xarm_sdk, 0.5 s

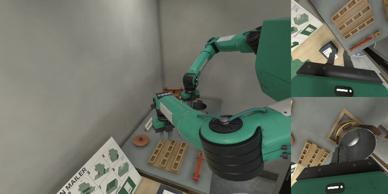R 380 -381 201, -3 -1 -100, -94 -34 3, 4. L 569 -32 251, 0 1 -100, -94 -34 -1, 26. Base. Camera 593 553 770, 8 -90 -44, -99 -3 -11
right.set_servo_cartesian([379.8, -380.8, 201.4, 178.4, -0.1, -70.2])
right.set_gripper_position(28)
left.set_servo_cartesian([569.3, -31.9, 250.8, -179.6, 0.3, -70.1])
left.set_gripper_position(202)
base.move(0.0, 0.0, 0.0)

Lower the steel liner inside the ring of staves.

right.set_servo_cartesian([378.8, -380.1, 154.4, 178.1, -0.1, -70.2])
right.set_gripper_position(0)
left.set_servo_cartesian([569.1, -31.7, 250.9, -179.6, 0.3, -70.1])
